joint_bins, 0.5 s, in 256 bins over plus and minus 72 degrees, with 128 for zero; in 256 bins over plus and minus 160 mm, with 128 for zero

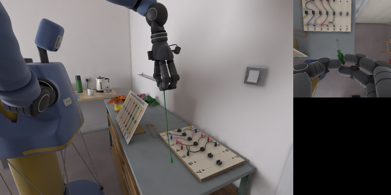R joints 161 42 -140 111 -76 38 -138, 663 -368 435, 13 -3 -99, 20 -98 5, 0, tips 0 -14 159, 15 12 160, -15 2 159. Torso joints 562. Base. Camera 519 -889 566, 13 95 -29, 99 -14 -1

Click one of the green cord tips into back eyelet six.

127 129 127 129 129 127 124 0 128 128 128 128 128 128 128 128 128 128 128 128 128
